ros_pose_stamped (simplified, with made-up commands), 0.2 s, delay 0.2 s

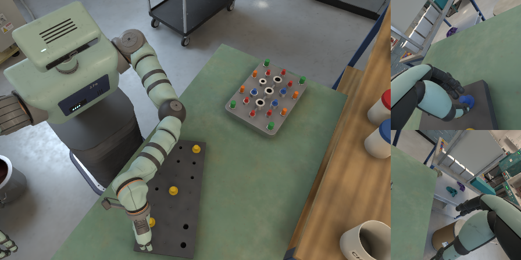R 508 -325 334, 0 0 -100, 98 -21 0, 81, tips 13 -10 103, 18 89 104, 3 90 105. L 649 -135 46, 0 0 -100, -93 37 0, 17, tips 13 -24 104, 20 -54 106, 5 -54 105. Base. Camera 845 -125 908, -37 35 -86, 68 74 1
right_pose: {position: {x: 0.5080, y: -0.3252, z: 0.3340}, orientation: {x: -0.778, y: -0.629, z: -0.001, w: 0.000}}
right_gripper: {position: 0.0806}
right_thumb: {thumb_x: 0.0127, thumb_y: -0.0103, thumb_z: 0.1033}
right_index: {index_x: 0.0178, index_y: 0.0890, index_z: 0.1043}
right_middle: {middle_x: 0.0034, middle_y: 0.0896, middle_z: 0.1053}
left_pose: {position: {x: 0.6495, y: -0.1353, z: 0.0463}, orientation: {x: 0.562, y: -0.827, z: -0.001, w: 0.001}}
left_gripper: {position: 0.0169}
left_thumb: {thumb_x: 0.0126, thumb_y: -0.0245, thumb_z: 0.1042}
left_index: {index_x: 0.0201, index_y: -0.0539, index_z: 0.1056}
left_middle: {middle_x: 0.0051, middle_y: -0.0541, middle_z: 0.1054}
base: {forward: 0.0000, left: 0.0000, turn_left: 0.000}

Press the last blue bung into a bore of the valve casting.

right_pose: {position: {x: 0.5079, y: -0.3250, z: 0.3341}, orientation: {x: -0.778, y: -0.629, z: -0.001, w: 0.000}}
right_thumb: {thumb_x: 0.0126, thumb_y: -0.0103, thumb_z: 0.1033}
left_pose: {position: {x: 0.6501, y: -0.1355, z: 0.0366}, orientation: {x: 0.562, y: -0.827, z: -0.001, w: 0.002}}
left_gripper: {position: 0.0035}
left_thumb: {thumb_x: 0.0127, thumb_y: -0.0306, thumb_z: 0.1052}
left_index: {index_x: 0.0202, index_y: -0.0443, index_z: 0.1057}
left_middle: {middle_x: 0.0051, middle_y: -0.0461, middle_z: 0.1055}
base: {forward: 0.0001, left: 0.0001, turn_left: 0.000}
